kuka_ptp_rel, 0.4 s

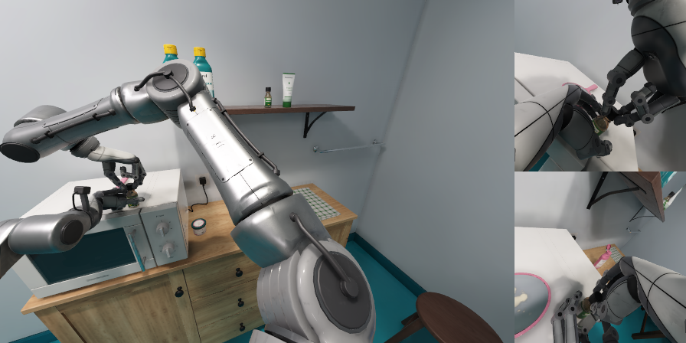R joints 122 51 -123 81 111 -102 145, 685 -360 1151, 0 0 -100, -34 -94 0, 13, tips 16 35 133, 25 67 136, 6 61 134, -11 46 60. L joints 75 2 -43 58 -127 31 -99, 685 -361 1108, -8 -94 -33, -100 9 0, 47, tips 13 -19 134, 26 -82 136, 6 -83 135, -11 -44 71. Torso joints 691. Camera 96 -86 1425, 39 -83 -41, -91 -43 0

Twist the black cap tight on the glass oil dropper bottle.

R: GRIP(0.0)
R: SET_thumb({thumb_x -1.0, thumb_y 0.1, thumb_z 0.0})
R: SET_index({index_x -1.0, index_y -1.1, index_z -1.0})
L: PTP_REL {A1 0.05, A2 0.00, A3 0.02, A4 0.16, A5 -0.21, A6 0.13, A7 0.27}
L: GRIP(47.2)
